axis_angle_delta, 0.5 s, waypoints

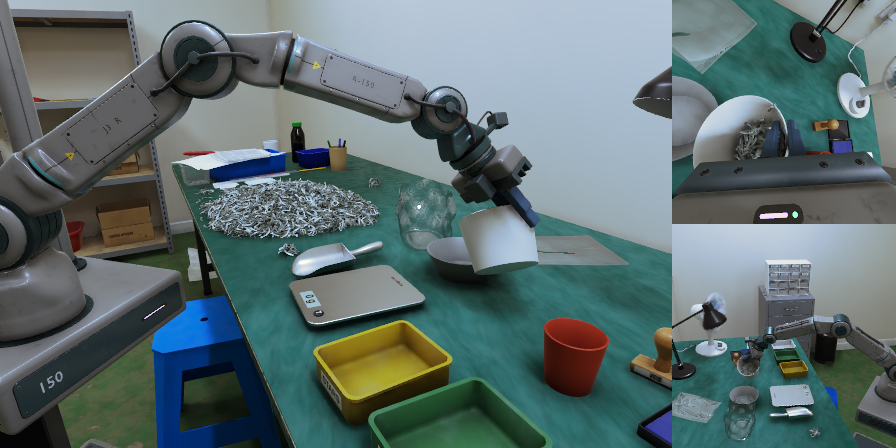R 789 328 167, 63 14 -76, 69 -56 47, 9. Camera 736 -375 389, -35 88 -32, 93 35 -4

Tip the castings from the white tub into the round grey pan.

position: -0.5 1.7 0.4; rotation: -0.87 -0.43 0.23 8.1; gripper: 0.0
